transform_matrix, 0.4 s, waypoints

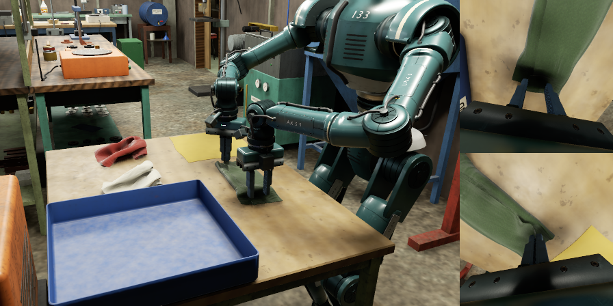R 418 -112 43, -1 0 -100, 77 -64 0, 2. L 417 105 29, 0 1 -100, -100 0 0, 34. Base. Camera 873 958 518, -37 -85 -37, -92 40 2
right matrix: 0.637 0.771 -0.008 0.418 0.771 -0.637 -0.004 -0.112 -0.008 -0.004 -1.000 0.043; gripper: 0.002
left matrix: -0.004 -1.000 0.002 0.417 -1.000 0.004 0.008 0.105 -0.008 -0.002 -1.000 0.029; gripper: 0.034
base: 0.000 0.000 0.000

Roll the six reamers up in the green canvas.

right matrix: 0.598 0.801 -0.005 0.397 0.801 -0.598 -0.003 -0.108 -0.005 -0.002 -1.000 0.076; gripper: 0.000
left matrix: -0.013 -1.000 0.002 0.419 -1.000 0.013 0.008 0.088 -0.008 -0.002 -1.000 0.062; gripper: 0.040
